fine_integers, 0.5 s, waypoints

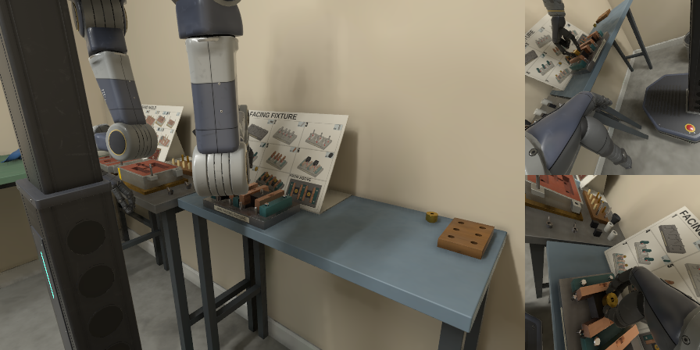R 351 73 899, -1 -1 -100, 70 72 -1, 19, tips 15 30 124, 24 64 125, 6 64 125, -9 40 58, -21 40 52. L 52 322 837, 0 0 -100, -70 71 0, 96, tips 15 12 123, 21 -106 124, 4 -106 125, -13 -107 122, -28 -104 102. Base. Camera -251 -640 1203, 68 67 -30, 69 -72 -4
35101,7328,89887,-11774,-29087,132,1913,1491,3023,12361,2375,6432,12469,599,6441,12451,-948,4044,5802,-2125,4038,5242,5227,32197,83705,-11870,29066,-16,9600,1508,1200,12308,2108,-10569,12422,400,-10622,12529,-1252,-10690,12154,-2813,-10438,10221,0,0,0

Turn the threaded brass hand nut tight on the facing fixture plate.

35237,7415,89961,-22771,-21610,111,444,1749,4922,11754,2188,5426,12171,585,5556,12120,-999,4127,5687,-2115,4113,5163,5259,32174,83702,-11871,29068,0,9600,1508,1199,12309,2108,-10566,12423,400,-10620,12530,-1252,-10691,12154,-2813,-10438,10222,0,-5,-1
